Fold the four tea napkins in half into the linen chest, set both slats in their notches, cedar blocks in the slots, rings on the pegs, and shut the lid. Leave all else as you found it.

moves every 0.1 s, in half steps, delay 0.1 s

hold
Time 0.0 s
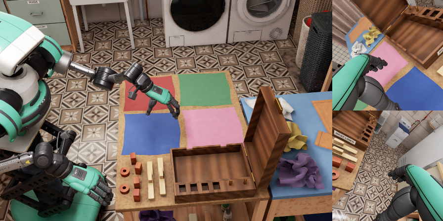C544 R434739412500600500599501483096t515488623i521606624m504606625r487607622l472604602e327696395 L488748510500600500402500517096t515512623i521394624m504394625r487393622l472396602e422748571

R500498500 L500498500
hold
R498498500e498506502 L498496500e508508497
R498498500e499510504 Le511514496
Re501516504 Le515518493
Re501518504 L502494500e517516493
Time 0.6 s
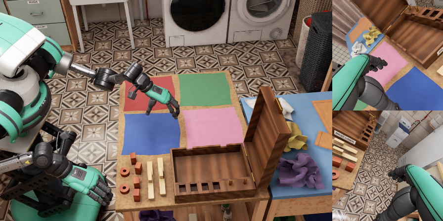C544 R434739412499600501598501483096t515488623i521606624m504606625r487607622l472604602e327698395 L487748510500600500402500518096t515512623i521394624m504394625r487393622l472396602e424751570

R498496500e501522504 L500496500e521520492
Re501526504 Le523522490
Re503530504 Le525524489
Re505532505 Le526524487
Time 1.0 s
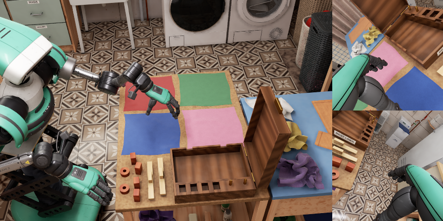C544 R434738412500600501599500483096t515488623i521606624m504606625r487607622l472604602e328703396 L488748510500600500402500518096t515512623i521394624m504394625r487393622l472396602e428755568

Re507536505 Le528526487
Re507538505 Le530524484
Re509538504 Le531520492
Re509538504 L500496500e537502514
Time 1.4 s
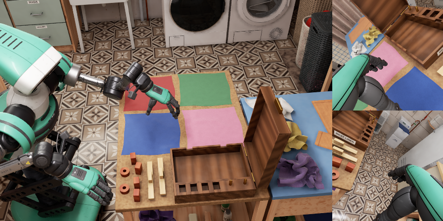C544 R434738412500600500598500483096t515488623i521606624m504606625r487607622l472604602e329711397 L488748510500600500402500518096t515512623i521394624m504394625r487393622l472396602e434761565

Re511538504 L500496500e541488533
Re511538506 Le539484538
R498500500e513538506 Le534488528
Re513536506 L500498500498500500500e528492521
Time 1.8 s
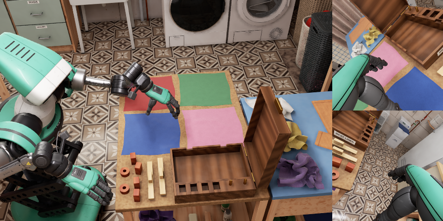C544 R434738412500600500599500483096t515488623i521606624m504606625r487607622l472604602e332719398 L488748510500600500402500518096t515512623i521394624m504394625r487393622l472396602e442758572

R500500500e511528506 Le521492516
Re511524506 Le517494513
Re509520504 L500500500e512496510
Re509516503 Le510500508
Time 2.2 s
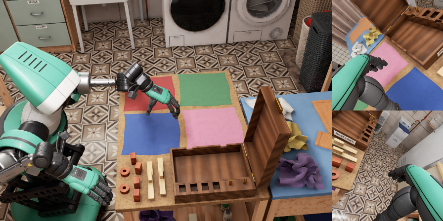C544 R434738412500600500599500483096t515488623i521606624m504606625r487607622l472604602e334725399 L488748510500600500402500518096t515512623i521394624m504394625r487393622l472396602e446757575

R500502500 L500502500
Re504506501 Le505502503
hold
hold
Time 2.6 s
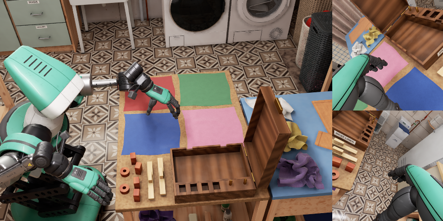C544 R434739412500600500599501483096t515488623i521606624m504606625r487607622l472604602e335727400 L487748510500600499402500518096t515512623i521394624m504394625r487393622l472396602e447757575

hold
hold
hold
L500502500502502500500
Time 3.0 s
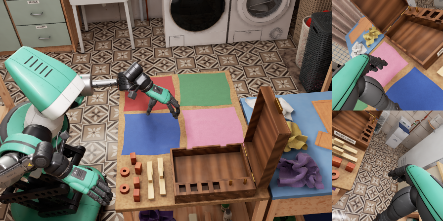C544 R434738412500600500599501483096t515488623i521606624m504606625r487607622l472604602e335727400 L488748510500600499402500518096t515512623i521394624m504394625r487393622l472396602e447757575

L500502500506512497500e500494510
L500502502511526494500e498486523
L501506504519540491500e496480535
L499508506525554489500e492472546
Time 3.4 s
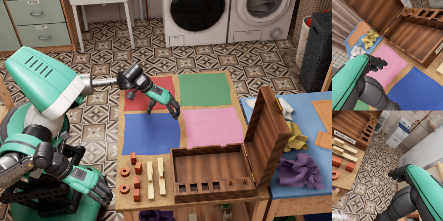C544 R434739412499600501599501483096t515488623i521606624m504606625r487607622l472604602e335727400 L488748510504600505405502530096t515512623i521394624m504394625r487393622l472396602e447754580

L500516510528566489500e486468559
L499522514528572489500e482464566
L500528522527576491500e476466571
L499532529523576492500e469468577
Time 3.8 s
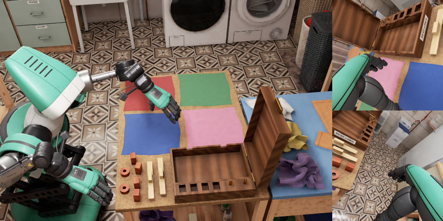C544 R434739412500600501599501483096t515488623i521606624m504606625r487607622l472604602e335727400 L488752513519596521430498571096t515512623i521394624m504394625r487393622l472396602e443747593

L500532535515572491500e462468580
L498530535507564493500e459476577
L498526535499554492500e460484568
L501520530495544493500e462486558
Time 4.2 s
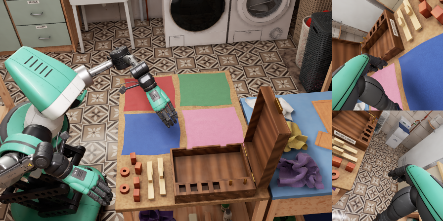C544 R434739412499600501599501483096t515488623i521606624m504606625r487607622l472604602e335727400 L489759520535592517472493596096t515512623i521394624m504394625r487393622l472396602e435742608

L501514526493534493500e466494549
L502508520491524494500e474496537
L501506514493514495500e482498524
L501502506496506499500e494500509
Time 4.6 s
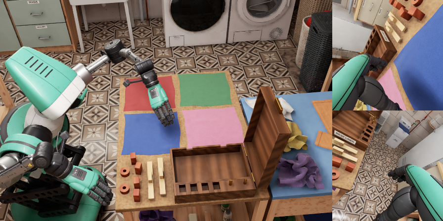C544 R434739412500600501599501483096t515488623i521606624m504606625r487607622l472604602e335727400 L489761524541591505492498600096t515512623i521394624m504394625r487393622l472396602e430741615

L500502502
hold
hold
L498498500
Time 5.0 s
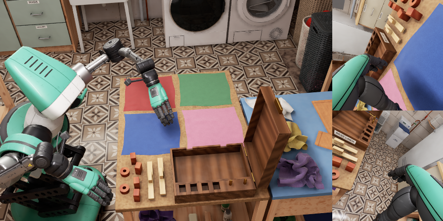C544 R434739412499600501599501483096t515488623i521606624m504606625r487607622l472604602e335727400 L490762524542591502495500600096t515512623i521394624m504394625r487393622l472396602e429741616

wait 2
L498500500
hold
L498498500
hold
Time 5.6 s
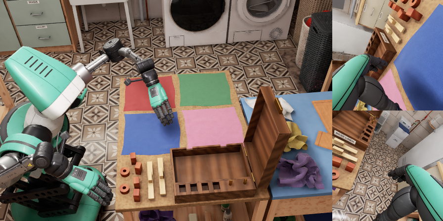C544 R434739412499600501599501483096t515488623i521606624m504606625r487607622l472604602e335727400 L489761524542591502495500600096t515512623i521394624m504394625r487393622l472396602e429741616

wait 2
R500500498
R501504496504498497500
R503512493507494495500
R506518491511490494500
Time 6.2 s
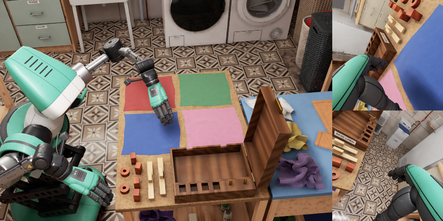C544 R434739412501600502599500484096t515488623i521606624m504606625r487607622l472604602e335728399 L489761525542591502495500600096t515512623i521394624m504394625r487393622l472396602e429741616

R513524492513486492500e507546480
R520528498514482489500e512554477
R528534509514476489500e524568473
R537536522516470487500e540572474
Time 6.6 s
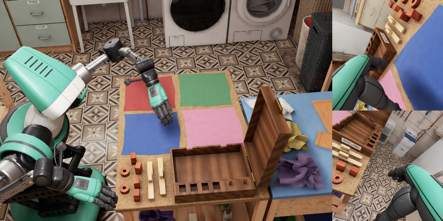C544 R439746412507599514600493498096t515488623i521606624m504606625r487607622l472604602e338742393 L489761524542591502495500600096t515512623i521394624m504394625r487393622l472396602e429740616

R548538540516466485500e553576476
R559532565513460481500e568574482
R565526590509454480500e587566486
R567520612504450479500e597554497
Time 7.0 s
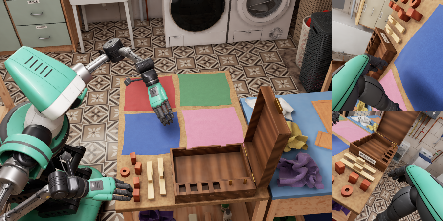C544 R449752422513596525596482521096t515488623i521606624m504606625r487607622l472604602e348754390 L489761524542591502495500600096t515512623i521394624m504394625r487393622l472396602e429741616

R564506637500446478500e609536507
R555500659494442477500e617520517
R544494673489440474500e617502527
R527490680483442473500e612482536
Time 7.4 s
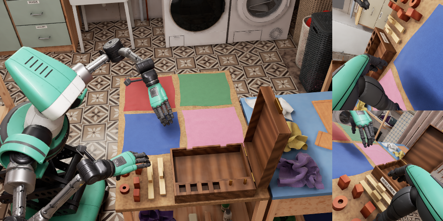C544 R462754452517594529576469557096t515488623i521606624m504606625r487607622l472604602e371762391 L489761524542591502495500600096t515512623i521394624m504394625r487393622l472396602e429741616

R509494681479444473500e606466546
R495498676475446472500e597454553
R485504661473448472500e584444558
R476514645471454475500e570444558
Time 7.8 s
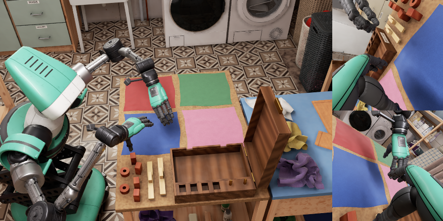C544 R463753494525595519534473590096t515488623i521606624m504606625r487607622l472604602e399753404 L489761524542591502495500600096t515512623i521394624m504394625r487393622l472396602e429741616

R472520625471460477500e555440559
R470522603472464479500e543444555
R472524582474470480500e532448551
R477524563479476484500e519456539
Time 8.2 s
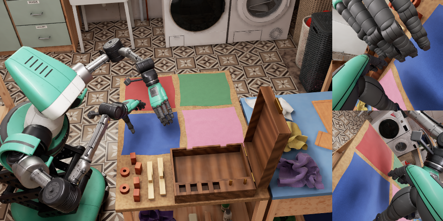C544 R459757514535593508508488599096t515488623i521606624m504606625r487607622l472604602e407743413 L489761524542591502495500600096t515512623i521394624m504394625r487393622l472396602e429741616

R484520544483482487500e514468532
R489514526488488492500e508476523
R494508513493494495500
hold
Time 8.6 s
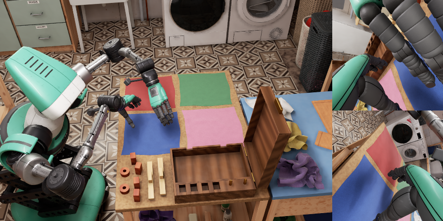C544 R456762523542591502496500600096t515488623i521606624m504606625r487607622l472604602e411735421 L489761524542591502495500600096t515512623i521394624m504394625r487393622l472396602e429741616

R498500500
hold
hold
R500502500t500504501i500497501m500496500r500496500l500497502 L500502500t500497501i500503501m500504500r500504500l500503502
R500508500t500509501i500491501m500491500r500491500l500493504 L500508498t500491501i500509501m500509500r500510500l500507504
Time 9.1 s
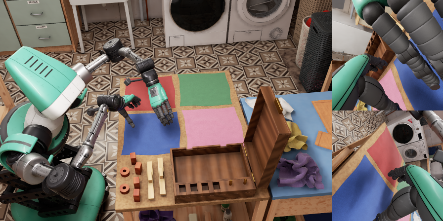C544 R456762523543591502496500600096t515488623i521606624m504606625r487607622l472604602e411735421 L489761524542591502495500600096t515512623i521394624m504394625r487393622l472396602e429741616

R500512500t500511501i500489501m500488500r500488500l500491504 L502514498t500488501i500511501m500512500r500512500l500509505
R500514498t500513500i500488500m500488500r500488500l501491504 L502514498t500488500i500512500m500512500r500512500l501510504
R502514498t500512500i500489500m500488500r500488500l501492503 L500514498t500489500i500511500m500512500r500512500l501510503
R502516498t500512500i500489500m500488500r500488500l500491502 L500516498t500488500i500511500m500512500r500512500l500509502
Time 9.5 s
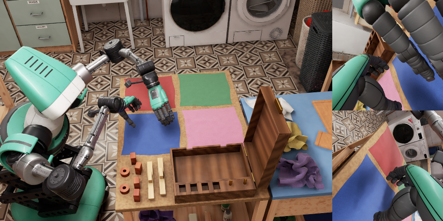C544 R456765523542591502496500600070t515505624i521589626m504590625r488590622l473592608e411736421 L490765524542591502495500600070t515496624i521411626m504410625r488410622l473409608e429742616

R500518500t500513500i500489500m500488500r500488500l500489501 L502518498t500487500i500511500m500512500r500512500l500508501
R500520500t500503500i500499500m500499500r500495500l500494500 L502518498t500497500i500501500m500501500r500505500
R502520498t501513499i500495500m500498500r500496500l500495500 L502518498t500487499i500506500m500503500r500504500l500506500
R502518498t500502500i500496500m500496500r500497500l500496500 L502520498t500498500m500504500r500503500
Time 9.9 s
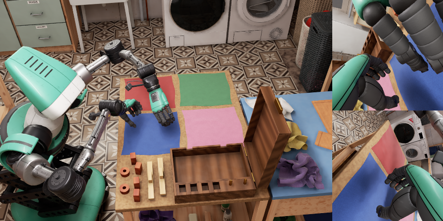C544 R456769522542591501496500600051t515515624i521582626m504582625r488580622l473582609e411738420 L490769523542591502495500600051t515485624i521419626m504418625r488420622l473418609e430743617

R502520498t500502500m500495500l500497500 L501520496t500498500l500503500e500500500
R502520500t500503500i500497500m500498500 L501520496t500494499i500504499
R500520498t500499500i500499500m500498500 L499520496t500501500i500501500m500501500
R500520498m500499500 L500520498t500501500i500499500
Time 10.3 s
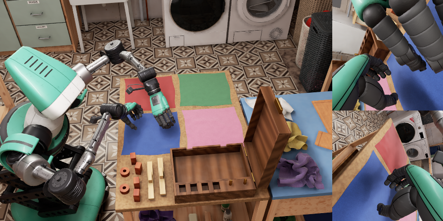C544 R457773522542591502496500600042t516520624i521576626m504577625r488577622l473579609e411740419 L490773523542591502495500600040t515479624i521425625m504423625r488423622l473421609e430744617

R502520498 L502520498
R502518500e500504498 L502520498
R502518500e500502498 L502518498t500501500
R500516498e499506496 L502516498
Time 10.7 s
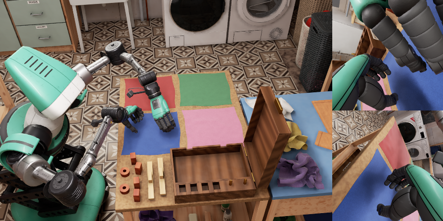C544 R457777522542591502496500600044t515517624i521576626m504577625r488577622l473579609e411741419 L491777522542591502495500600043t515482624i521423625m504423625r488423622l473421609e430746617

R500516498e499506496 L502516498
R502514500 L500512498
R502512500 L500512498
R500510500 L500510498
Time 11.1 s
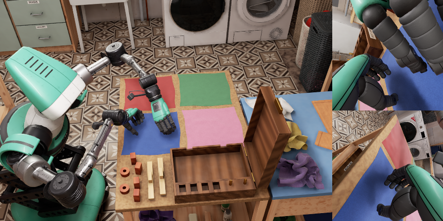C544 R458781522542591502496500600044t515517624i521576626m504577625r488577622l473579609e412743418 L491781522542591502495500600044t515483624i521423625m504423625r488423622l473421609e430747617

hold
hold
hold
hold
R500504498502498502500 L500502500500502500500
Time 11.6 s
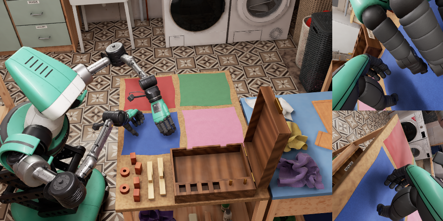C544 R457781522542591502496500600044t515517624i521576626m504577625r488577622l473579609e412743418 L491781521542591502495500600044t515483624i521423625m504423625r488423622l473421609e431747617

R500506498504498501500 L500506502498502498500
R500508500 L500508502496502499500
R498508500504498499500 L498508500
R498508500 L498508500496502501500
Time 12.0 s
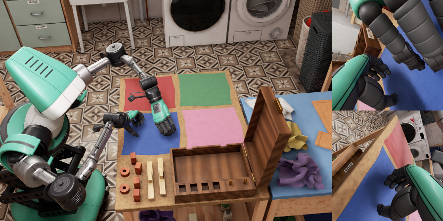C544 R457783522542591505494498600044t515517624i521576626m504577625r488577622l473579609e411745417 L491783522542591499496502600044t515483624i521423625m504423625r488423622l473421609e430748618

R500506498504498499500 L500508500
R500504500
hold
hold
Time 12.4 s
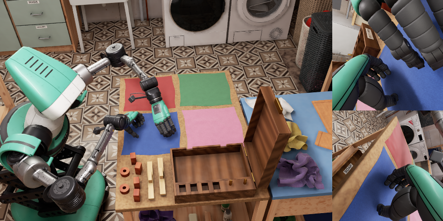C544 R458784521542590507493496600044t515517624i521576626m504577625r488577622l473579609e411746416 L491784521542591498497504600044t515483624i521423625m504423625r488423622l473421609e430749618

R498502500 L498502500
R500504500 L498504500
R500504500 L500504500
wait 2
Rt500505500i500494500m500495500r500495500l500495500 Lt500495500i500505500m500505500r500505500l500505500
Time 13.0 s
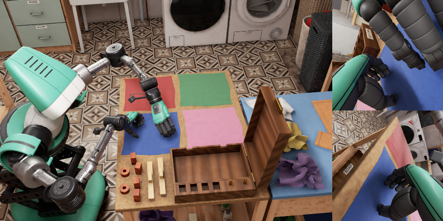C544 R457785521542590507493496600044t515517624i521576626m504577625r488577622l473579609e411746416 L491784521542591498497504600044t515483624i521424625m504423625r488423622l473421609e430749618

L500502500500500500500
Rm500495500r500495500l500495500 Lm500505500r500505500l500505500
Rt500504500i500493500m500495500r500495500l500495500 Lt500496500i501505500m500505500r500505500l500505500
Rt500504500i500493500m500495500r500495500l500495500 Li501505500m500505500r500505500l500505500
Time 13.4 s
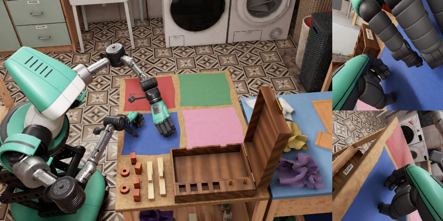C544 R457785522542590507493496600034t515522624i521573626m504570625r488571622l472572609e411747416 L491784521542591497497504600034t515477624i521425626m504430625r488430622l473427609e430750618

Rt500504500i500492499m500495500r500495500l500495500 Lt500497500i500506500m500505500r500505500l500505500
Rt500504500i501491499m500495500r500495500l500495500 Lt500496500i500507500m500505500r500505500l500505500
Rt499504500i501492499m500495500r500495500l500495500 Li500507499m500505500r500505500l500505500
Rt499504500i500493500m500495500r500495500l500495500 Lt500496500i500508499m500505500r500505500l500505500
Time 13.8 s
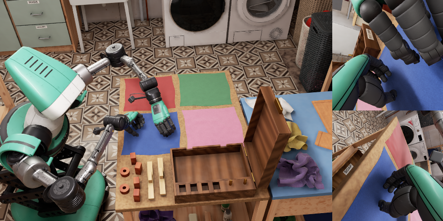C544 R457785522542590507493495600024t516527624i521567626m504564625r488565622l472567609e411747416 L491784521542590497497504600027t515474624i521428626m504436625r488435622l473433609e430749618

Rt500504500i500493499m500495500r500495500l500495500 Lt500496500i500508499m500505500r500505500l500505500
Rt500504500i500492499m500495500r500495500l500495500 Lt500496500m500505500r500505500l500505500
Rt500505500i500492499m500495500r500495500l500495500 Lt500496500i501506500m500505500r500505500l500505500
Rt500505500i500493500m500495500r500494500l500495500 Lt500496500i501507500m500505500r500505500l500505500
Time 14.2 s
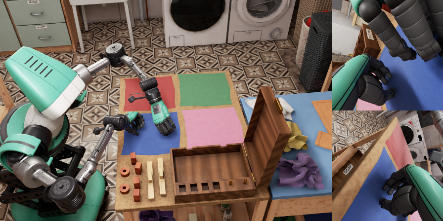C544 R457784522542590507493495600012t515533624i521561626m504557626r488558622l472559609e411746416 L491784521542590497497504600015t515469624i521433626m504443626r488442622l472440609e430749618

Rt500505500i500492499m500494500r500494500l501495500 Lt500496500i500507499m500505500r500505500l500505500
Rt500505500i500491499m500495500r500495500l501495500 Lt500496500i500510499m500505500r500505500l500505500
Rt500505500i500491499 Lt500496500i500509499
Rt500505500 Lt500496500i500508499
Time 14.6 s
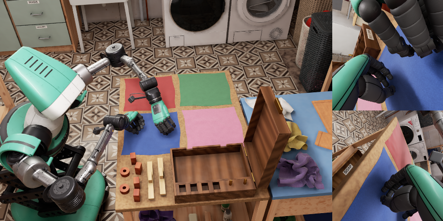C544 R457784522542590507493495600000t515539625i521557627m504551626r488551622l473553609e411746416 L491784521543590497497505600005t516464624i521438627m504449626r488448622l472446609e430749618

Rt500501499i500493498m500499499 Lt499495500i500510499
Rt501512496i499488496m500496498 Lt499495500i500510499
Rt503524490i499483493m500493497 Lt500498500i500507499m500501500
Rt503526488i499483493m500493497 Lt501488495i500512495m500504498
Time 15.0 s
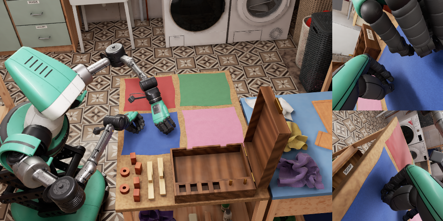C544 R457784522542590507493495600000t515544623i522552626m504549625r488551622l473553609e411746416 L491784521543590497497505600000t515459624i521443627m504449626r488449622l472447609e430749618

Rt502515493i498488495m501496498 Lt503478490i499517493m500507496
Rt501502499i500495498m501500500 Lt504470484i499519491m501508495
Rt501498500i503496499m500501500 Lt503479491i499515494m501506497
R498504500 Lt502490496i501510497m500503499
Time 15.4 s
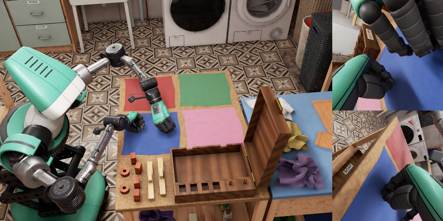C544 R458784522543590507494496600000t515544623i521553626m504549625r488551622l473553609e411746416 L491784521543590497497504600000t515453622i519446626m505451625r488449622l472447609e430749618

Ri500497499 Lt501499499i502505498m499500500
Lt499504500i499503499m499499500
Li499502499
hold
